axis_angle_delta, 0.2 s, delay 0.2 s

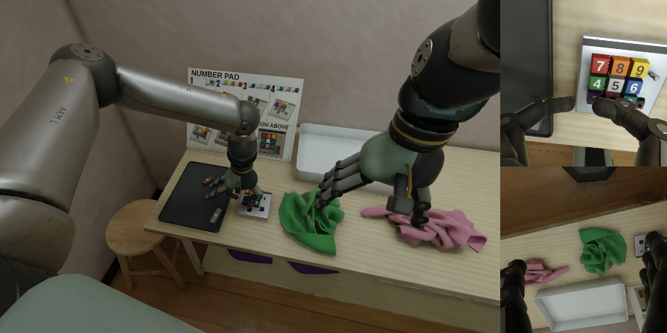R 396 -76 1130, 0 0 -100, 0 100 0, 126, tips 0 -75 145, 23 74 147, 0 74 147, -23 74 147. L 516 206 839, -2 4 -100, 18 -98 -4, 17, tips 0 18 129, 23 -102 129, 0 -16 130, -23 -103 129. Base. Camera 129 29 1456, 63 24 -74, 35 -93 0

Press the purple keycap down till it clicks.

right position: 0.0 0.0 0.0; rotation: -0.62 -0.79 0.03 0.1
left position: 0.0 0.4 -0.4; rotation: 1.00 -0.05 0.00 1.1; thumb: 0.0 0.1 0.0; index: 0.0 0.0 0.0; middle: 0.0 0.0 0.0; ring: 0.0 0.0 0.0
base: 0.0 0.0 0.0
